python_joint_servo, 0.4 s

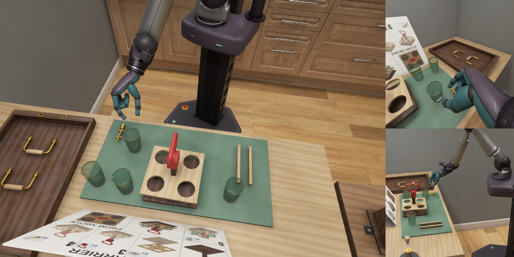R joints -6 41 -19 117 -29 -31 80, 586 -34 129, 36 46 -81, 78 -63 -1, 17, tips 15 24 125, 15 69 125, 6 44 74, -10 40 66, -22 39 60. Torso joints 726. Camera 955 375 734, -55 -26 -79, -48 88 5
arm.servo_j([-0.096, 0.719, -0.335, 2.049, -0.512, -0.541, 1.404])
arm.gripper.move(0.017)
arm.move_thumb(0.015, 0.024, 0.125)
arm.move_index(0.015, 0.069, 0.125)
arm.move_middle(0.006, 0.044, 0.074)
arm.move_ring(-0.010, 0.040, 0.066)
arm.move_little(-0.022, 0.039, 0.060)
torso.move(0.726)

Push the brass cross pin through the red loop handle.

arm.servo_j([-0.251, 0.809, -0.503, 2.135, -0.080, -0.555, 1.376])
arm.move_thumb(0.014, 0.024, 0.125)
arm.move_index(0.015, 0.070, 0.126)
arm.move_little(-0.021, 0.039, 0.059)
